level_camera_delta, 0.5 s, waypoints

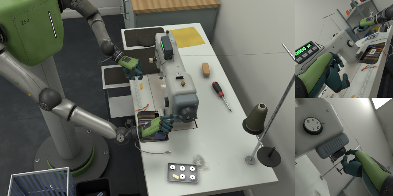R 121 988 710, 91 40 -14, 42 -85 32, 0, tips 33 78 95, 24 116 118, 6 40 64, -10 37 59, -22 37 55. L -40 1019 1050, 44 86 -26, -73 51 46, 12, tips 18 -28 107, 18 -66 108, 6 -44 74, -10 -40 66, -22 -39 59. Camera 1127, 1 74 67, 100 -1 0

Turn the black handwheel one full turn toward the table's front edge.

R501504510496497501500t500501500i522492501m500500499r500500500l500500500 L501501501500501500501t500501501m500500499r500500500l500500500
